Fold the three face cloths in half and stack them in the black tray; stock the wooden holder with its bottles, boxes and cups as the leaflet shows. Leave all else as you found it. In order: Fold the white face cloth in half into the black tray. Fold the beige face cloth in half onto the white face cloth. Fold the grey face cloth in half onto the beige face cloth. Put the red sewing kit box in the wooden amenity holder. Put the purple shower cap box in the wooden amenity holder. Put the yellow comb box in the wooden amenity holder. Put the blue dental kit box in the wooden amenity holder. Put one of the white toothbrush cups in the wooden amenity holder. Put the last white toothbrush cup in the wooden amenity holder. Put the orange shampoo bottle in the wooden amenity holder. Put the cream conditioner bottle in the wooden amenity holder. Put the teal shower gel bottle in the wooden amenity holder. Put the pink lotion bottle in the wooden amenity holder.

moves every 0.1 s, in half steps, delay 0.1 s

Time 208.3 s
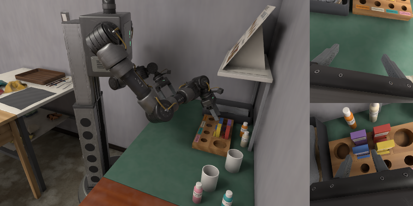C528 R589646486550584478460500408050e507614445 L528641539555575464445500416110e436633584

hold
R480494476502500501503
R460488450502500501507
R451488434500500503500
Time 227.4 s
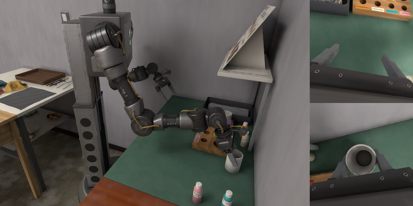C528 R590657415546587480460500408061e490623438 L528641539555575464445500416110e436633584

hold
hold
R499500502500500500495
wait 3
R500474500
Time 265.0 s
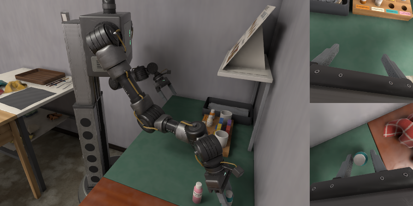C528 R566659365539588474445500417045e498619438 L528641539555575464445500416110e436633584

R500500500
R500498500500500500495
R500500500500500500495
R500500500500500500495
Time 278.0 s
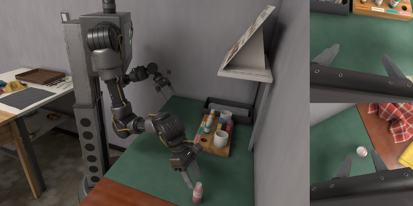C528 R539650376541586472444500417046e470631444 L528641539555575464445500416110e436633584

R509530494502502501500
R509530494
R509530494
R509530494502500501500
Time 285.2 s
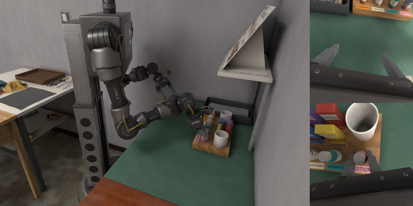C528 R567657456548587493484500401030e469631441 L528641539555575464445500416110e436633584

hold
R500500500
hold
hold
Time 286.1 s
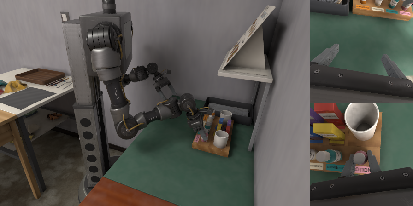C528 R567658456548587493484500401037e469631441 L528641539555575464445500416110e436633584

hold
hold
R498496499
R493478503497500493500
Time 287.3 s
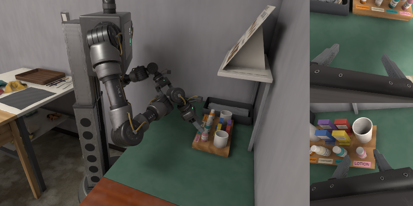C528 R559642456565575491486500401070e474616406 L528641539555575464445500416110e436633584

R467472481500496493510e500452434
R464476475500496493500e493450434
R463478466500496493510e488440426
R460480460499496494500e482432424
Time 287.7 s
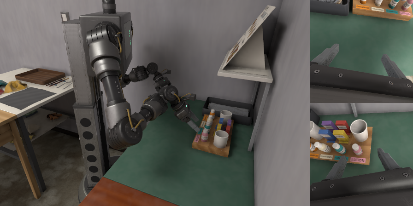C528 R551636450570571493489500401090e474605391 L528641539555575464445500416110e437633584

R458480459499496494510e475424424
R465486466499496494500e450460450
R471492475501496496500e419514490
R474496474500498497500e396550523
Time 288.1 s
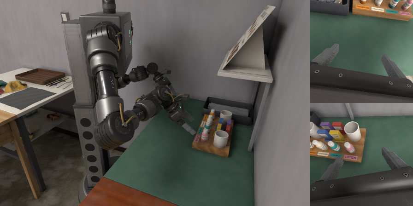C528 R545633444572569495492501400100e464598382 L528641539555575464445500416110e436633584

R476494471498500496500e398550534
R473494459498500496510e393540530
R463494445499498494500e380516521
R465494446499498494500e395500510
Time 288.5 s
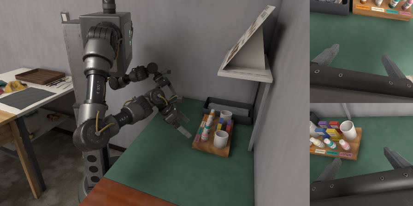C528 R540632437574567495493500400110e443605387 L528641539555575464445500416110e437633584

R473500459500498497500e433496505
Re474498502
hold
hold
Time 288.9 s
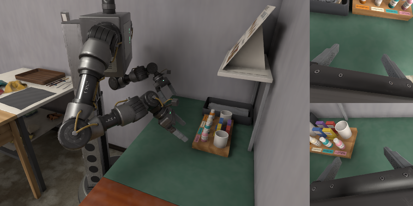C528 R536632432575566496494500400110e435604387 L528641539555575464445500416110e436633585

hold
hold
hold
hold
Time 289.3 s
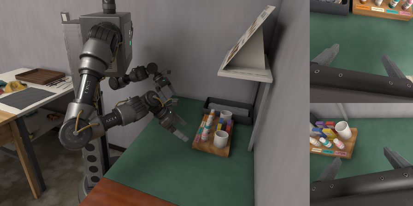C528 R536632432575566495494500400110e435604387 L528641539555575464445500416110e436633585

hold
hold
hold
hold
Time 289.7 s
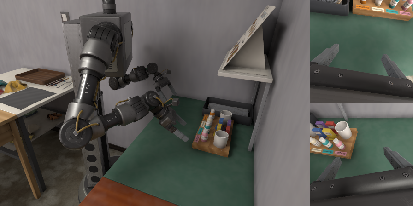C528 R536632432575566495494500400110e435604387 L528641539555575464445500416110e436633585

hold
hold
hold
hold
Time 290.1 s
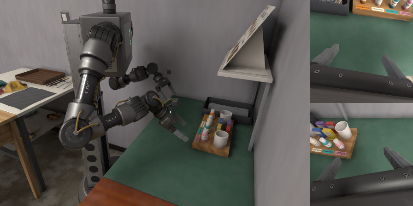C528 R536632432575566495494500400110e435604387 L528641539555575464445500416110e436633585

hold
hold
hold
hold
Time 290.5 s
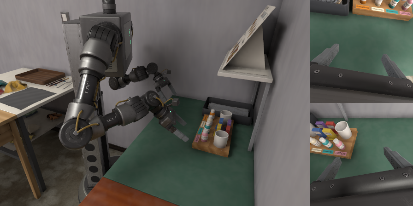C528 R536632432575566495494500400110e435604387 L528641539555575464445500416110e436633585

done
